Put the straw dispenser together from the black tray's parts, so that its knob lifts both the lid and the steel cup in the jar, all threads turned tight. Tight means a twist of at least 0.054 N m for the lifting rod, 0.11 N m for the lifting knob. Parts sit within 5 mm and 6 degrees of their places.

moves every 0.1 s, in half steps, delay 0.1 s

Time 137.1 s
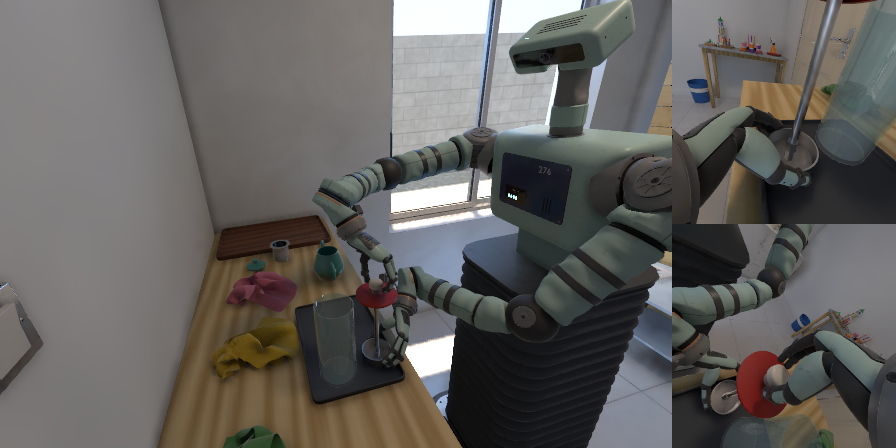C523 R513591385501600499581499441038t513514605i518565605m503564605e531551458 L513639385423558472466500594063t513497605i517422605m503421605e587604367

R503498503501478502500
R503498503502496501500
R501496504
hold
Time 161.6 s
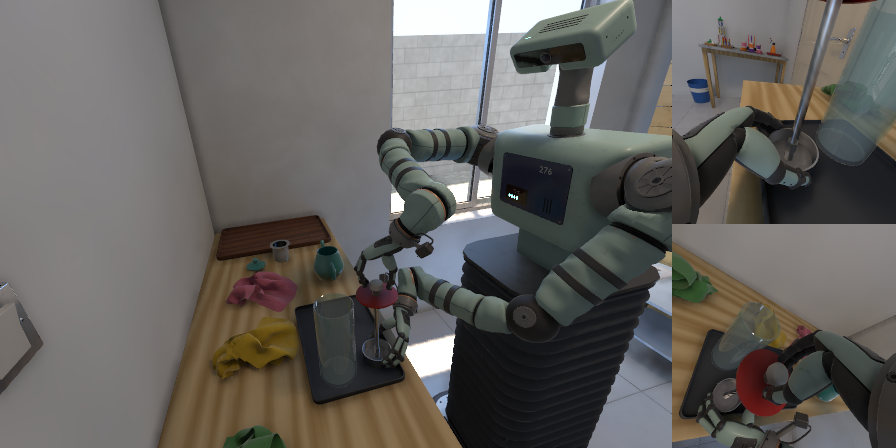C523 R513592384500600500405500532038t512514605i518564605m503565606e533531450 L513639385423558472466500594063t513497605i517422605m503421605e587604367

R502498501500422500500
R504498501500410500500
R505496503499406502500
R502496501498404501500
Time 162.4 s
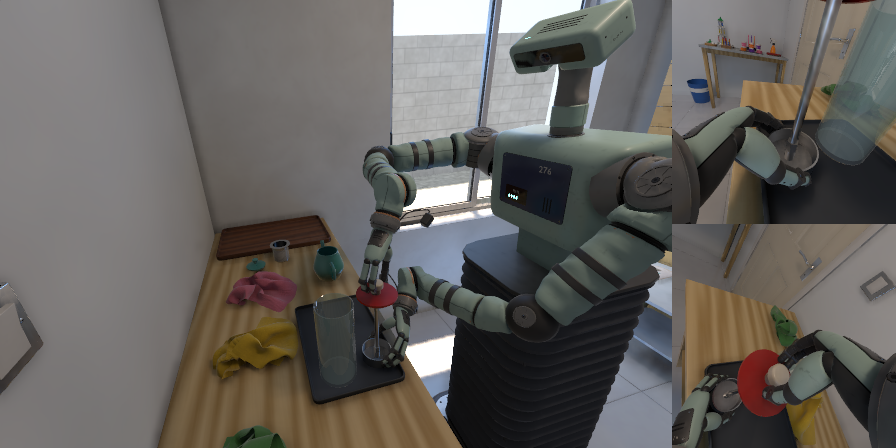C523 R513592384500600501440500420038t512514605i518564605m503565606e527546477 L513639385423558472466500594063t513497605i517422605m504421605e587604367

R502496499498436501500
R504498499500458500500
R504496499
R504496499499496498500
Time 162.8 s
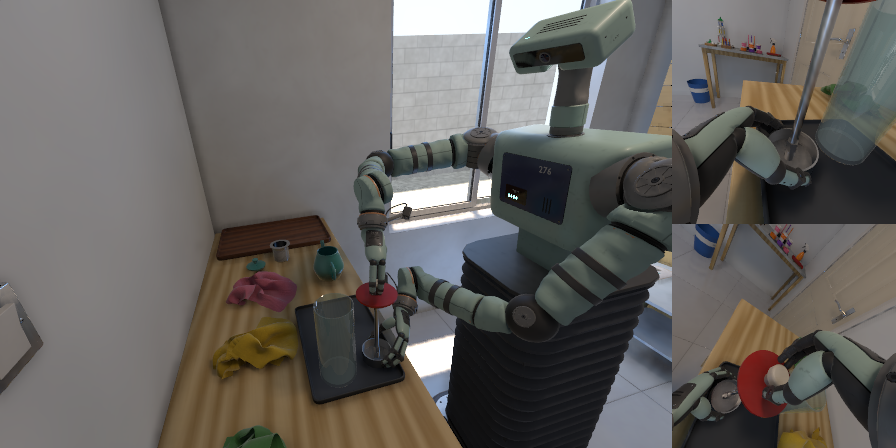C523 R513592384499600500488500401038t512514605i518564605m503565606e527550480 L513639385423558472466500594063t513497605i517422605m503421605e587604367

hold
R502498501
hold
hold
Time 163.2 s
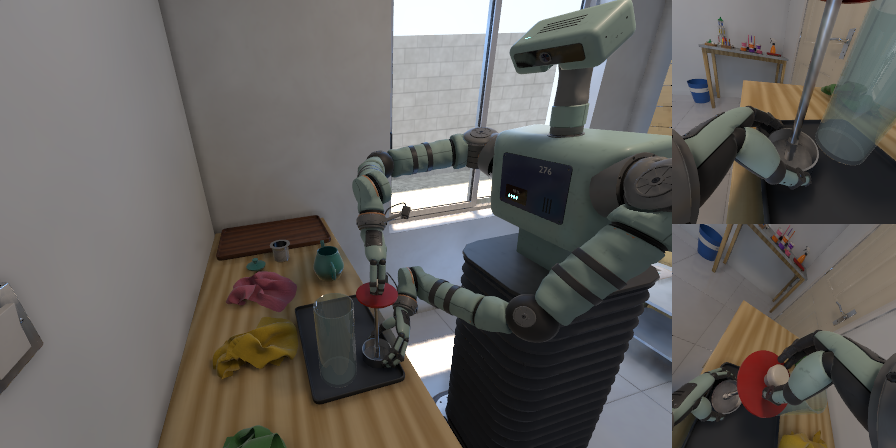C523 R513592384500600499488499401038t512514605i518564605m503565606e527550480 L513639385423558472466500594063t513497605i517422605m504421605e587604367

Rt500504500i500497500m500496500
Rt500506500i500495500m500494500
Rt500506500i500495500m500494500
Rt500505500i500495500m500494500
Rt500505500i500495500m500494500
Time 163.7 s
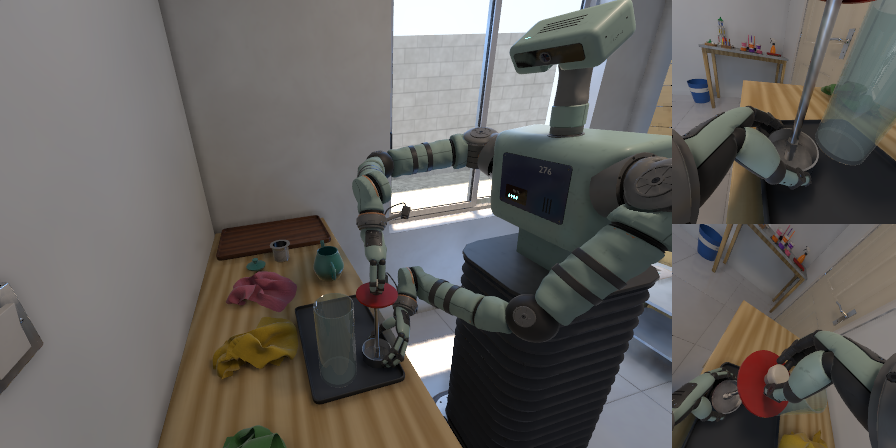C523 R513592384500600499488499401029t513518605i517560605m503560606e527550480 L513639385423558472466500594063t513497605i517422605m504421605e587604367

Rt500505500i500495500m500494500
Rt500500499i500495500m500499499
Rt500504499i500498500m500497499
Rt501511497i500495498m501495498
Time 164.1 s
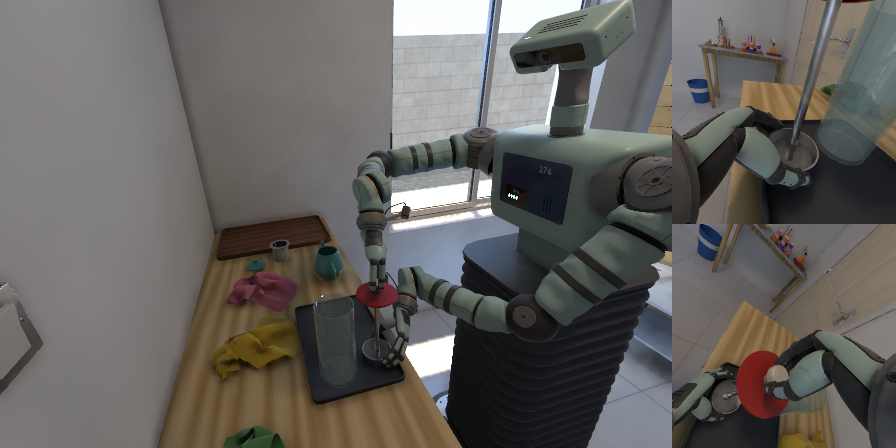C523 R513592384500600499488499401024t513520605i518556606m503556606e527550480 L513639385423558472466500594063t513497605i517422605m504421605e587604367

Rt501518496i500492497m501493498
R502498499501502502500
R502498499500520500500t501516496
R502498499500542500500t501515496
R504498499500568500500m500493497
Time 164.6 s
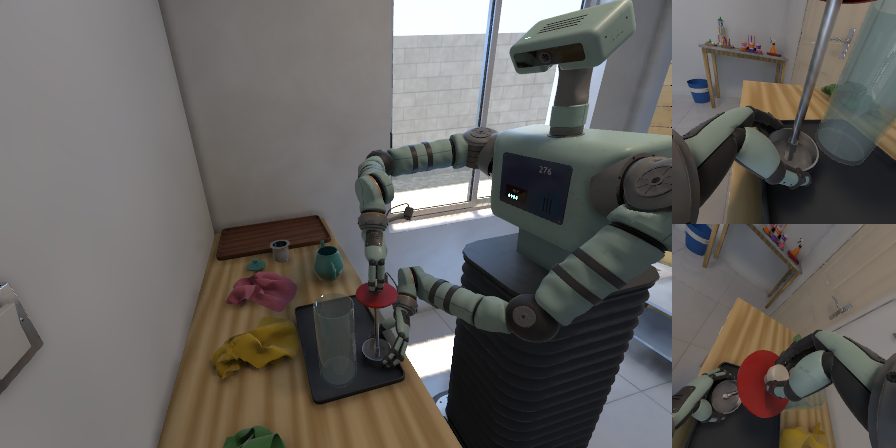C523 R513592384500600500477500403021t513521605i518555605m504556606e527549480 L513639385423558472466500594063t513497605i517422605m504421605e587604367

R504498499500586500500t502517495i499491497m500492497
R501498498500596500500
R499498498499594498500
R501498498500576500500
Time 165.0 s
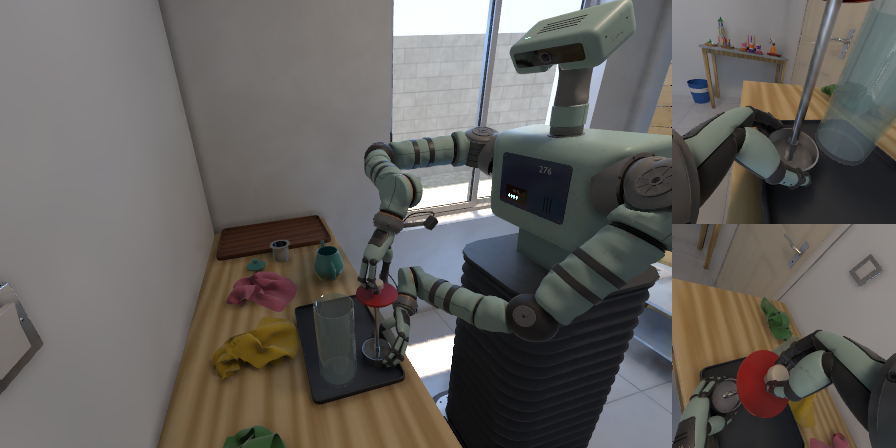C523 R513592384500600500429500429021t513522605i518555605m503556606e527543475 L513639385423557472466500594063t512497605i517422605m504421605e587604367

R502498499501556502500
R502498501500530500500
R502498501500510500500
hold
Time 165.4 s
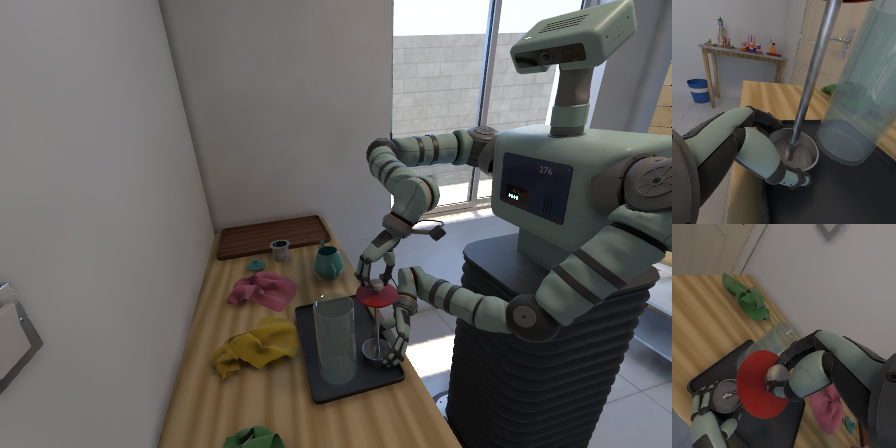C523 R513592384500600499406500465021t513522605i518555605m503556606e528539467 L513639385423558472466500594063t512497605i517422605m504421605e587604367

hold
Rt501513497i499493498m500494498
Rt500504499i500498499m500498499
Rt500499500i500501500m500501500
Rt500499500i500501500m500501500
Rt500498500i500502500m500502500
Rt500498500i500502500m500502500
Rt500495500i500506500m500506500
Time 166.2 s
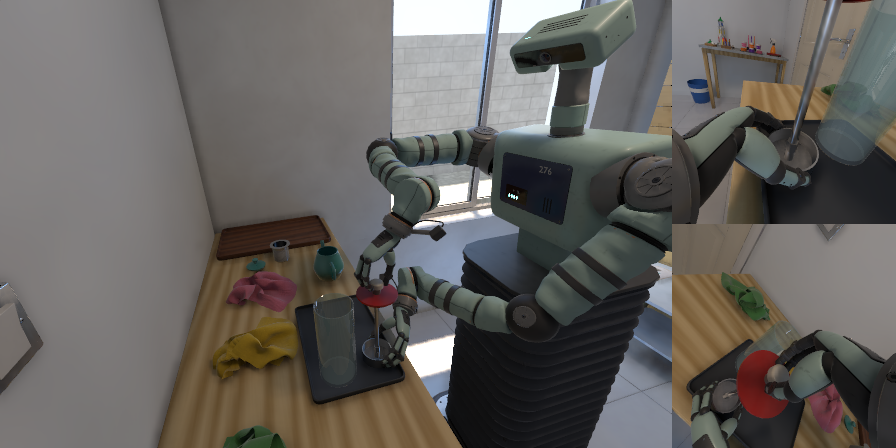C523 R513592384500600500406499466026t513519605i518557605m503558606e528539467 L513639385423558472466500594063t512497605i517422605m504421605e587604367

R504496499t500492500i500510500m500509500
Rt500494500i500508500m500507499
hold
hold
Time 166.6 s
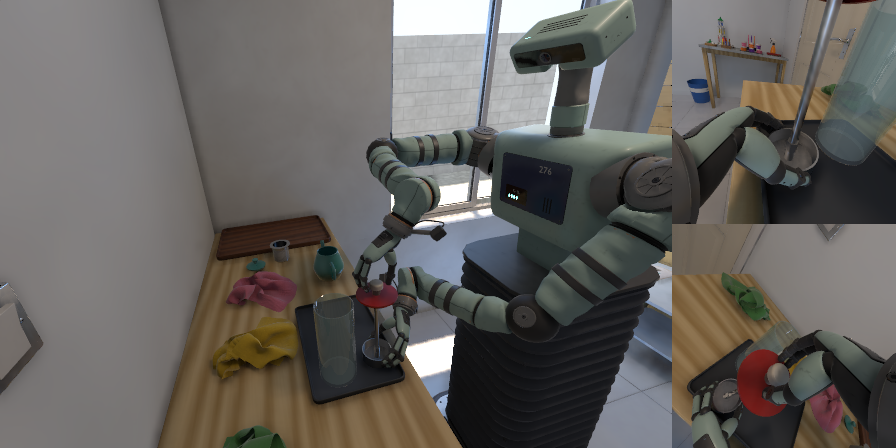C523 R513592384500600500406499466041t512513605i518566605m503566605e528539467 L513639385423558472466500594063t512497605i517422605m504421605e587604367

hold
R501498502498502499500
R501498504484510494500
R500496508466520491500
R502498512444530488500
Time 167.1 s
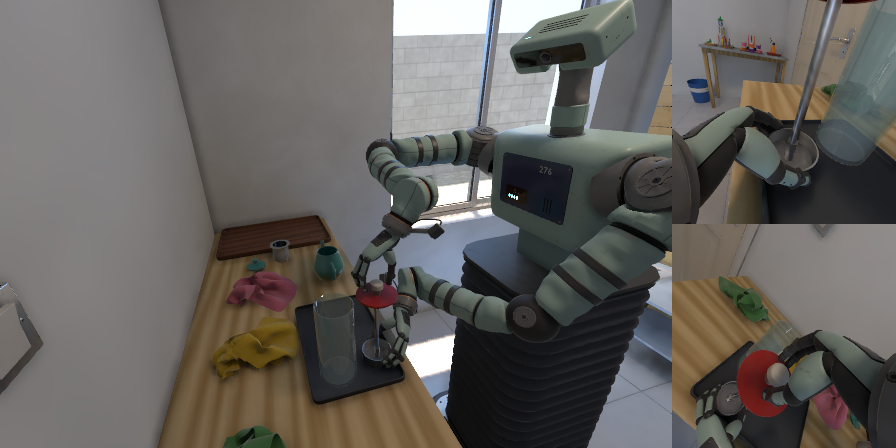C523 R513592384501600495405500469042t512512605i518567605m503567605e528540468 L513639385423558472466500594063t512497605i517422605m504421605e587604367

R502502514426534484500
R501506516416524485500
R500508515412508487500e530608608
R499508511421478486500e537584602
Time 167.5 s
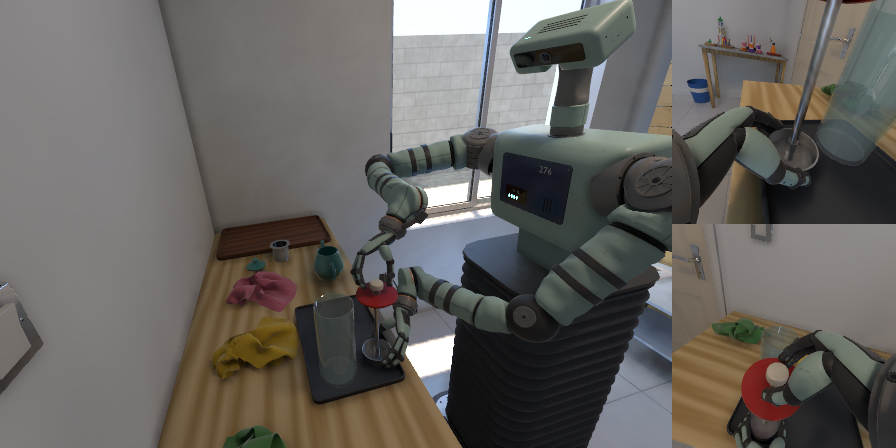C523 R513592385505584446400500490042t512512605i518567605m503567605e528554486 L513639385423558472466500594063t512497605i517422605m504421605e587604367

R497510505435450486500
R498508501457436490500
R496502495475436493500
R490496495484440494500e462354428
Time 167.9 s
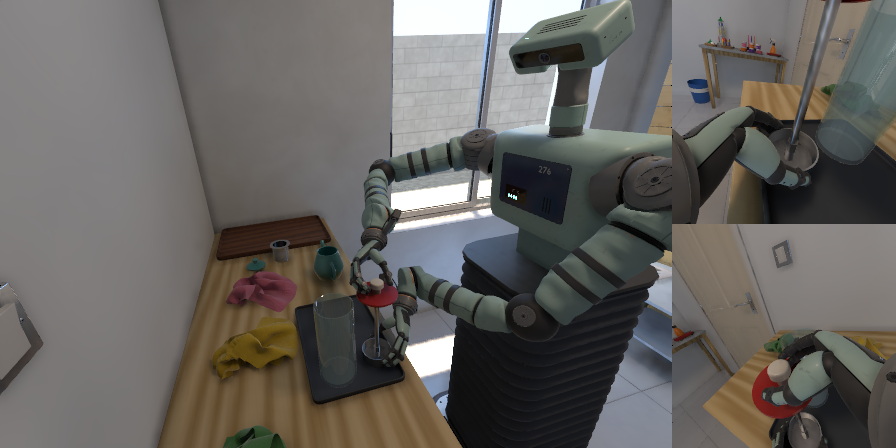C523 R514594386540547421411501455042t512512605i518567605m503567605e532561501 L513639385423558472466500594063t512497605i517422605m504421605e587604367

R487492498493446498500e476386413
R494494500500454500500e489438422
R500494500502474499500
hold
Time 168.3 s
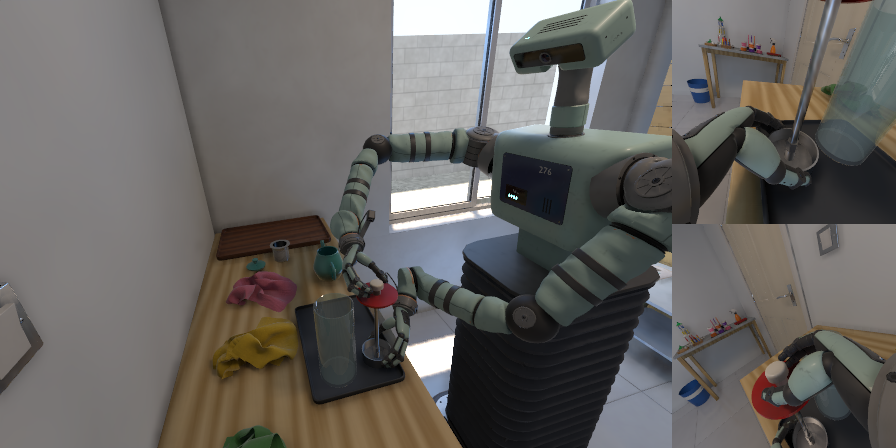C523 R512594386566542438432499426042t512512605i518567605m503567605e527539486 L513639385423558472466500594063t513497605i517422605m503421605e587604367

hold
hold
hold
hold
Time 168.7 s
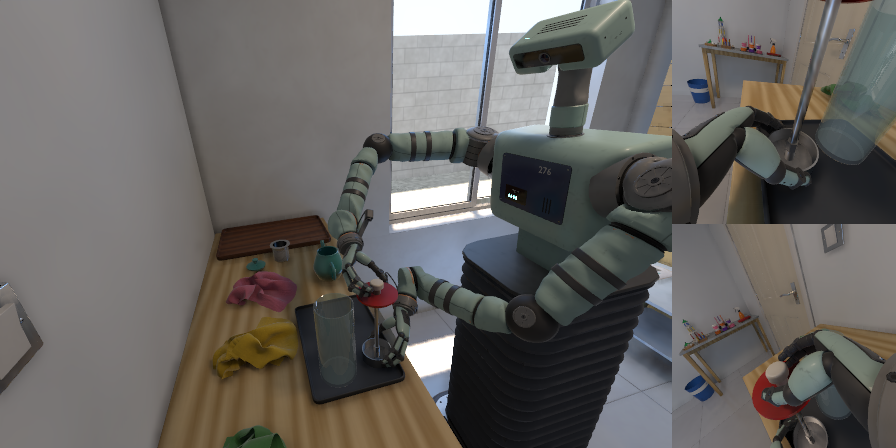C523 R512593386567542439433500426042t512512605i518567605m503567605e527537484 L513639385423558472466500594063t513497605i517422605m503421605e587604367

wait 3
R504498499
hold
hold
R502496499t500502500
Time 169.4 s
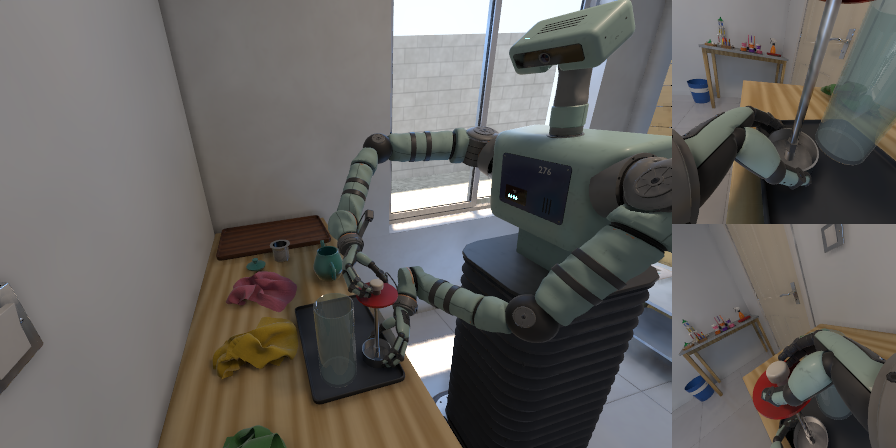C523 R512593386567542439433500426042t512512605i518567605m503567605e527538484 L513639385423558472466500594063t513497605i517422605m503421605e587604367

R500496500t500507500i500495500m500496500
R498496499t500506500
Rt500505500i500495500m500495500
Rt500505500i500495500m500496500
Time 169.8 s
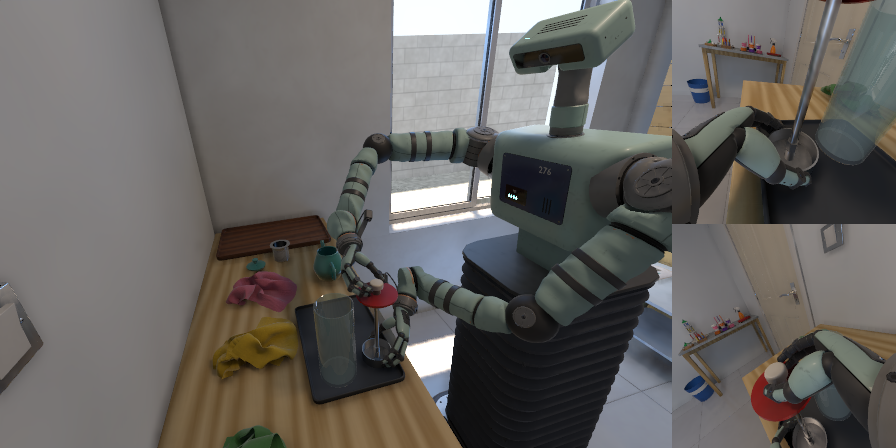C523 R511593385567542439433500426033t512517605i518563605m503564605e527538484 L513639385423558472466500594063t513497605i517422605m503421605e587604367

Rt500505500i500496500m500496500
Ri500496500m500496500
Rt500500499i500498500m500496500
Ri500501500m500496500
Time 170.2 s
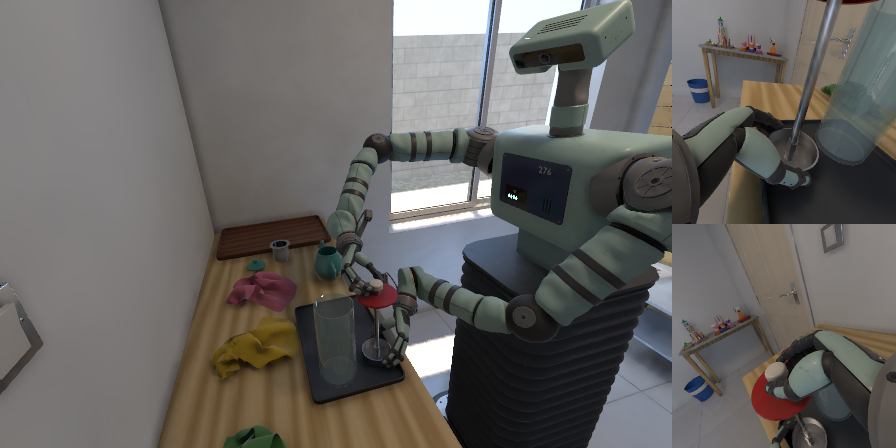C523 R511593385567542439433500426026t513521605i518559605m503560605e527537484 L513639385423558472466500594063t513497605i517422605m503421605e587604367

Ri500501500m500496501
Rm500496500
Rt500499500m500495500
Rm500494500
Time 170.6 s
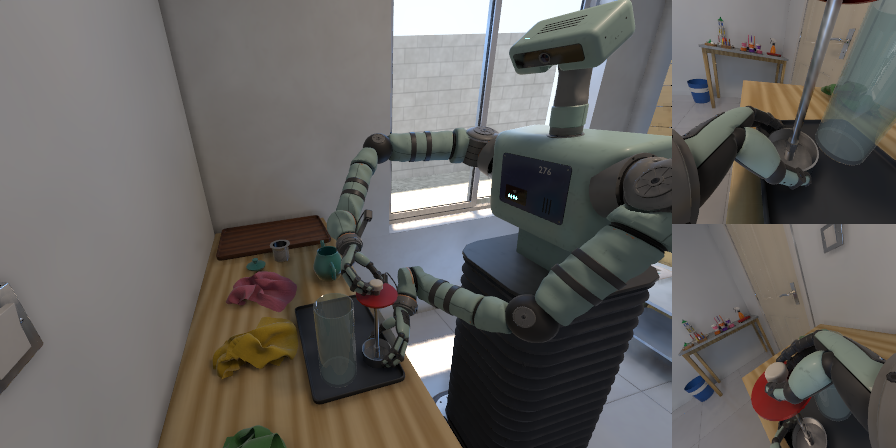C523 R511593385567542439433500426025t513520604i518560605m503555605e527538484 L513639385423558472466500594063t513497605i517422605m503421605e587604367

Rt500501500i500499500m501500500
R504496501500502500500t501512498i499493499m501498499
R504496501498514501500t501518496i499489498m500497498
R504496501498530501500t501515496m500495497
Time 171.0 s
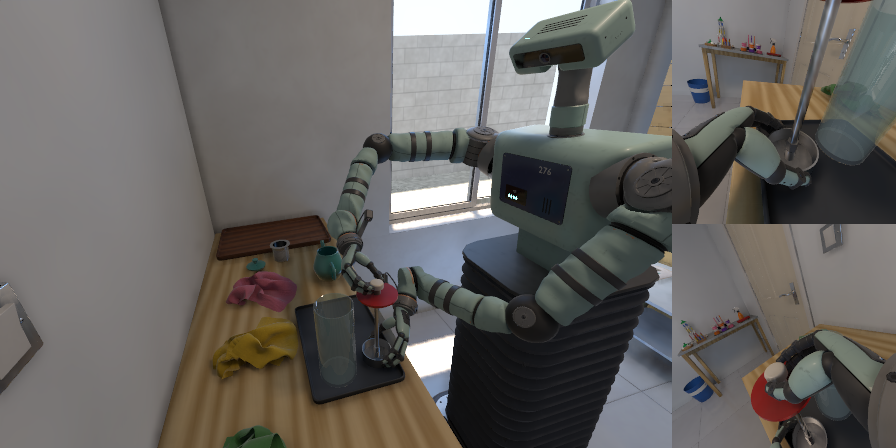C523 R512593385566542438432500427022t513521604i518558605m504553606e527538484 L513639385423558472466500594063t513497605i517422605m503421605e587604367

R509496503500546500500t502517495i500489497m500493497
R516498504500554500500t502521493i500485495m501492496
R511496507500550500500t503524491i500483494m501490496e549664565
R503496510500542500500t503527489i499481493m501490495e549634531
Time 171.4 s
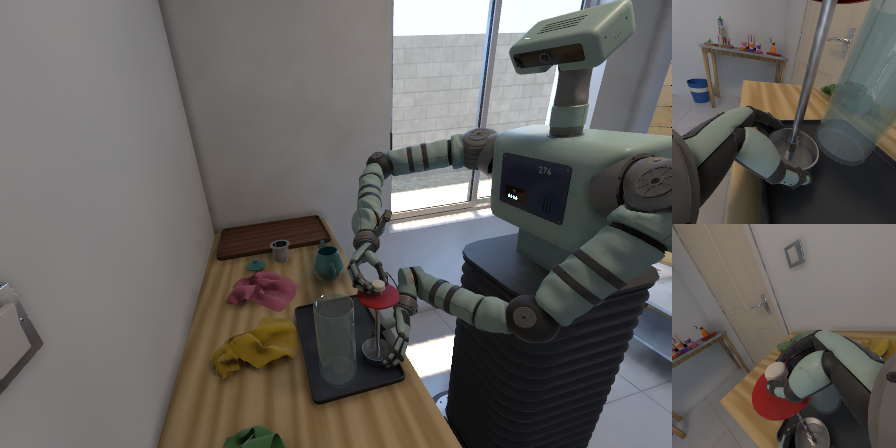C523 R513593385542542420411500454020t513523604i518557605m503553605e530554499 L513639385423558472466500594063t513497605i517422605m503421605e587604367

R501496502498528501500t504530487i498480492m500489495e532580509
hold
R501496498i499479492
Rt503524491i500482494m501491496
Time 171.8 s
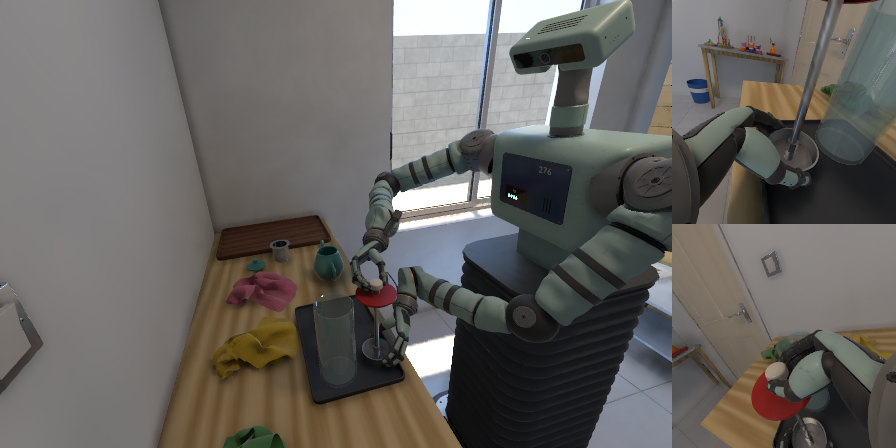C523 R512593386528542414405500468019t513523604i517558605m503553605e537573503 L513639385423558472466500594063t513497605i518422605m504421605e587604367

Rt502519493i500485495m501492496
R504496499t502521492i499484494
R506496498500508500500t502520493i499485495m501492497
R510498497500530500500m501493497
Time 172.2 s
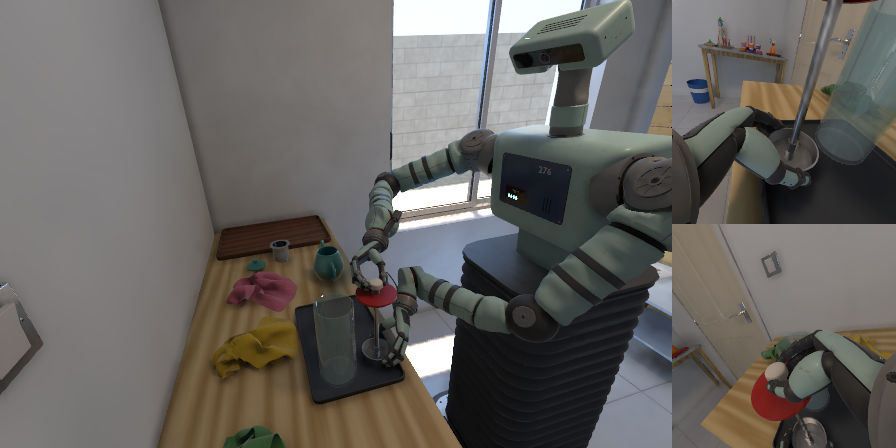C523 R512593386528542414405500469020t512523604i518557605m503553605e537573503 L513639385423558472466500594063t512497605i518422605m504421605e587604367

R510498499500548500500
R509496502500556500500t503523491i500483494m501491496
R509496502498550501500t503527489i500481493m501490495
R506496500498528501500t504529487i499479492m501489495
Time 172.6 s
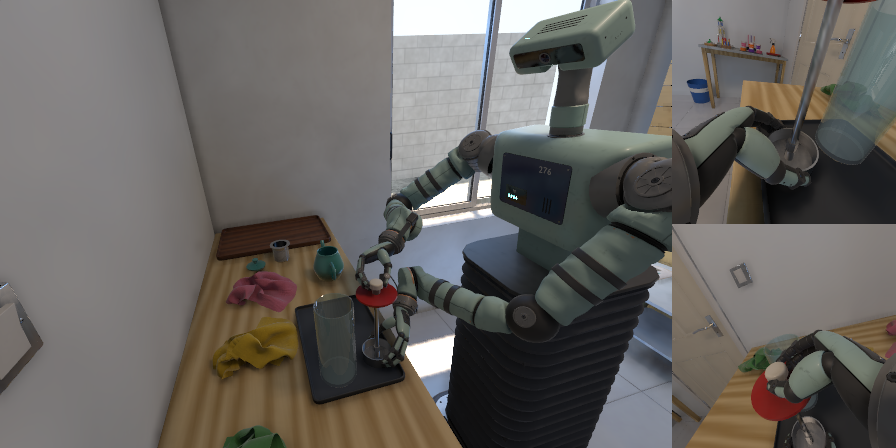C523 R513593386498542409400500502019t512523603i518558605m503553605e547591498 L513639385423557472466500594063t512497605i518422605m504421605e587604367

Rm500489495 L502498499
R502496499501502502500
R502496499t504529488
Rt503524491i499482494m501491496
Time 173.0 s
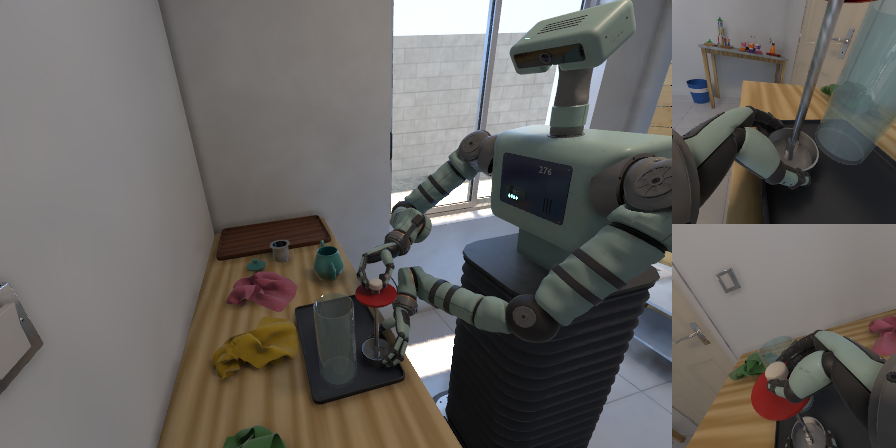C523 R513593386492542410400500509019t513524603i518558605m503553605e551596494 L513639385423558472466500594063t512497605i518422605m504421605e587604367

R504496499500508500500t502519494i499485495m501493497
R506496498500528500500e528532460
R510496497501546502500
R511496497501552502500t503523491i500483494m501492496e579564409
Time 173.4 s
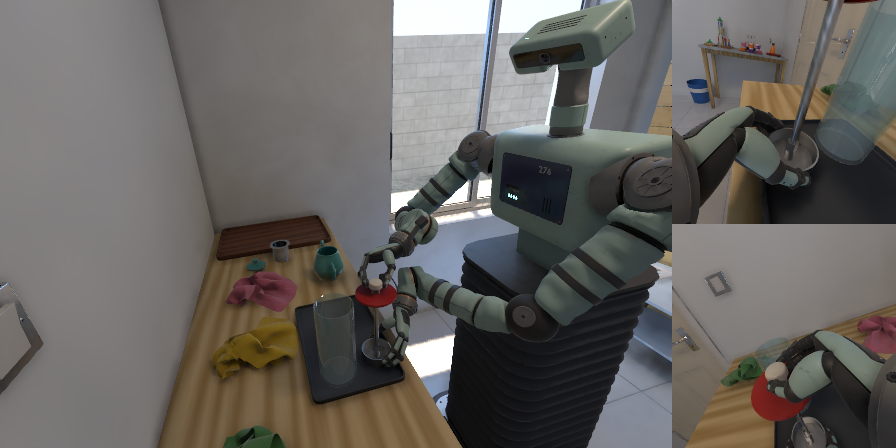C523 R513593386480542412403500523020t512523604i517558605m503553605e553600490 L513639385423558472466500594063t512497605i518422605m504421605e587604367

R510498497500544500500t504527489i500481493m501490496e573550417
R506498498500526500500t504529488i499479492m501489495
R502496501
hold
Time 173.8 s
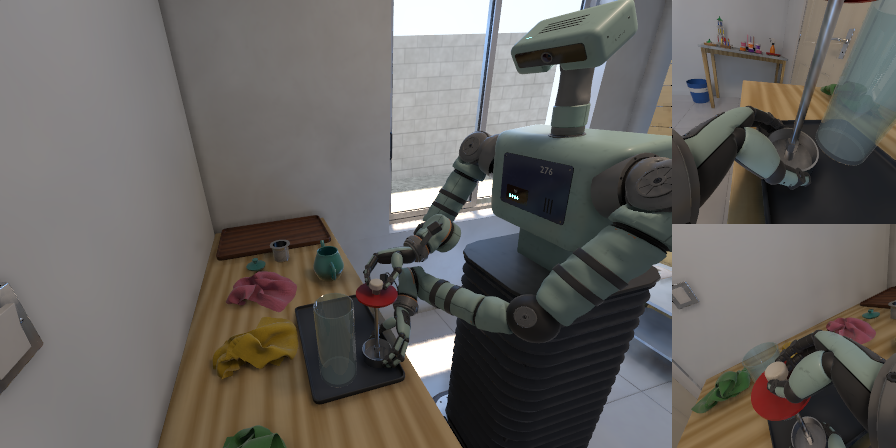C523 R514593386458542419411500546019t512524603i518558605m503553605e566609475 L514639385423557472466500594063t512497605i518422605m504421605e587604367

Rt504527489
Rt503520494i499484495m501492497
Rt503517495i499487496m500494497 Lt503479499i499511501m500509500
Rt501507499i500494499m500497499 Lt501491500i500505500m500504500
Rt500500499i500501500m500500499 Lt500501500i500499500m500499500
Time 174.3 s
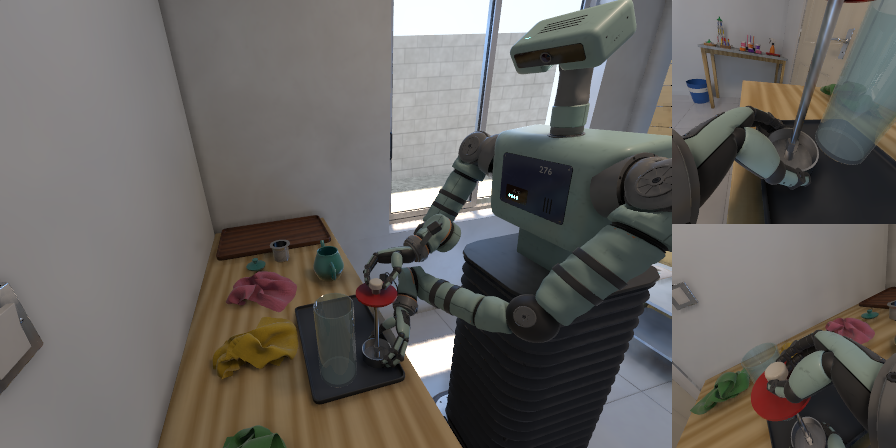C523 R514593386458542419411500546020t512523604i518558605m503553605e566609475 L513639385423558472466500594064t512497605i518421605m504421606e587604367

Rt500499500m500501500 Li500499500m500499500
Rt500499500i500501500m500502500 Lt500501500i500498500m500498500
Rt500498500i500502500m500502500 Lt500501500i500498500m500498500
Rt500496500i500504500m500505500 Lt500504500i500496500m500496500
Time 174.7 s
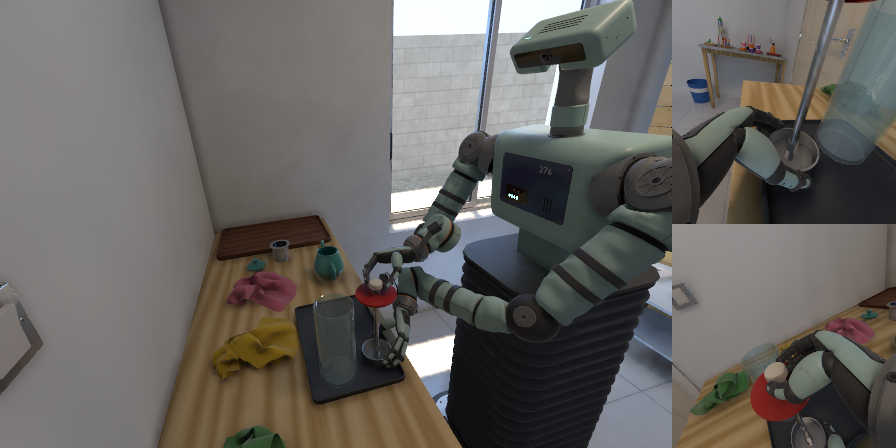C523 R513593386458542420411500546024t512521604i518560606m503555605e567609474 L513639385423558472466500594068t512500604i518419605m504419606e587604367

Rt501490500i500510499m501513499 Lt500510499i499493500m500492500
Ri500507500m501511500 Li499493499
Rt501494501i500503500 Lt501506499
hold
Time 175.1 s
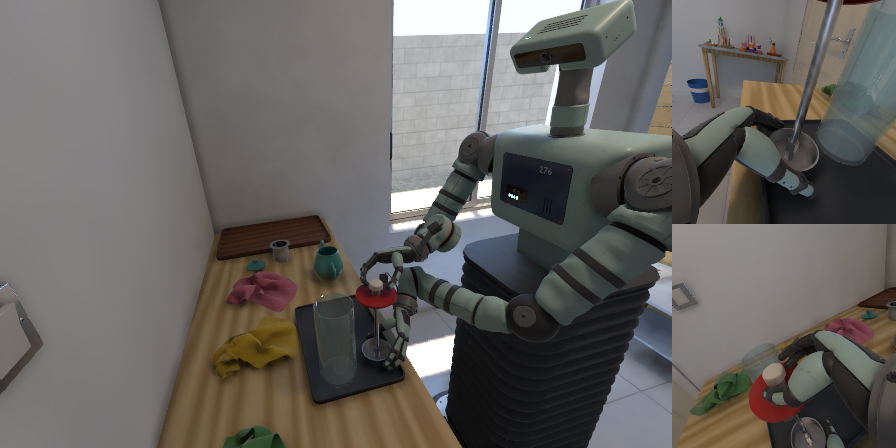C523 R514593386458542420411500547042t513512604i518568605m504566605e567609474 L513639385423557472466500594080t512509604i518411604m504412606e587604367

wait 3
R502498499
R501498498508492498500 Lm499499500
R499498496517480493500
R495496497530466489500
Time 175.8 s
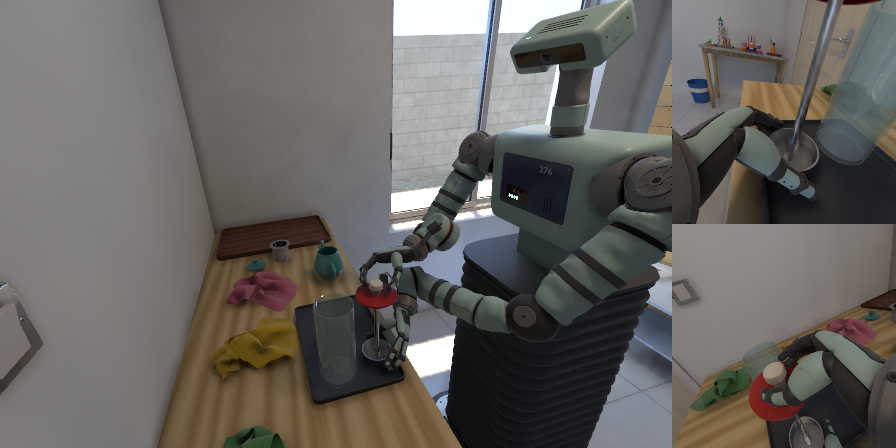C523 R514593386462546420409500543044t513511605i518567605m504567605e566609475 L513639385423557472466500594080t513510603i518411604m504411606e587604367

R493490498542456487500e436454515
R495488497547450490500e426442512
R497488497550448493500e428436505
R498488494551448497500e434434497 L509494502
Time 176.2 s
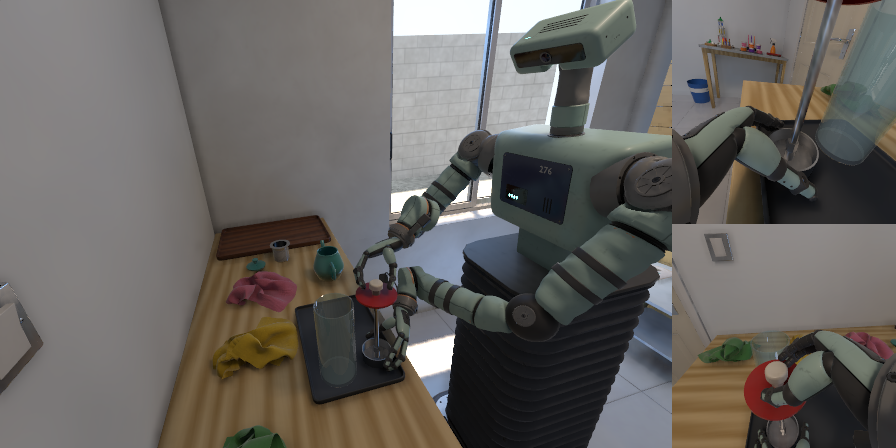C523 R513593385492572431401499510044t513511605i518567605m504567605e554600477 L513639385423557472466500594080t513510603i517411604m503410606e587604367

R500490492551450502500e442432488 L516488504
R501492489548450508500 L526478509
R502492491548450513500 L537470512
R503492491547450517500 L543468510
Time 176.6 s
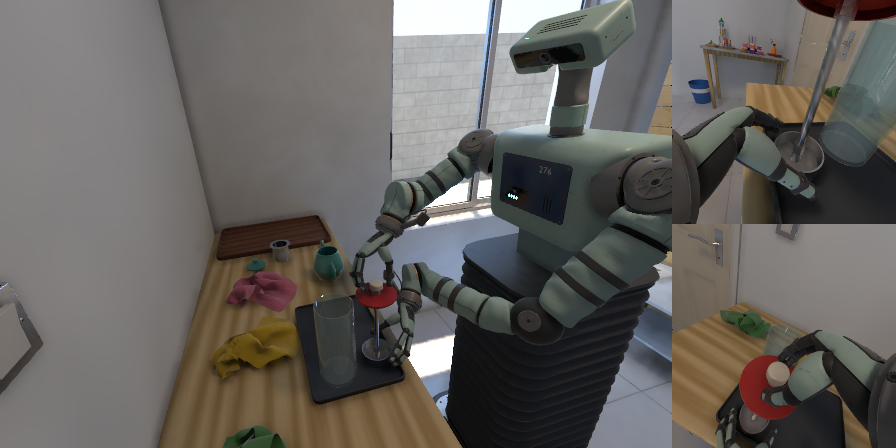C523 R513593385509593464404498471044t513511605i518567605m504567605e541586475 L517636387423558472466500594080t513510603i517411604m503410606e590606367

R505494490544450520500 L544468499
R506496492535458519500 L537476457498502501500
R507496494525470515500 L529488408494506502500
R505496494514482511500 L514488387490514503500
